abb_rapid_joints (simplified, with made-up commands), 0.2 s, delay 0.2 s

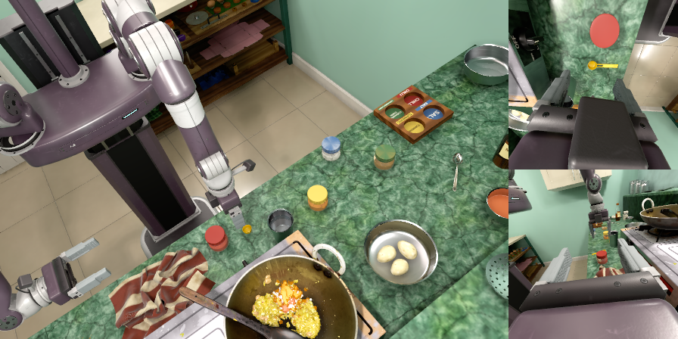R joints 33 62 55 41 -119 -101 -162, 404 -183 237, 4 100 0, 100 -4 1, 86. L joints -5 45 36 84 -1 15 -92, 444 159 137, 1 0 -100, -99 13 -1, 82. Torso joints 904. Base. Camera 1008 33 1050, -56 22 -80, 55 82 -16
T_ROB_R: MoveAbsJ [33.0,62.1,55.3,40.9,-119.2,-100.7,-161.6], v10, fine, tool0;
T_ROB_R: g_MoveTo 85.6;
T_ROB_L: MoveAbsJ [-4.5,44.7,35.9,83.5,-1.1,15.3,-91.8], v10, fine, tool0;
T_ROB_L: g_MoveTo 82.4;
Set_torso [904.3];
Set_base [0.0,0.0,0.0];

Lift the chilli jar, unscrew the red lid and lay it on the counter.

T_ROB_R: MoveAbsJ [32.9,62.1,55.2,40.9,-119.1,-100.7,-161.6], v10, fine, tool0;
T_ROB_L: MoveAbsJ [-15.2,48.5,36.9,81.5,0.5,12.6,-85.3], v300, fine, tool0;
Set_base [-0.1,-0.1,0.0];
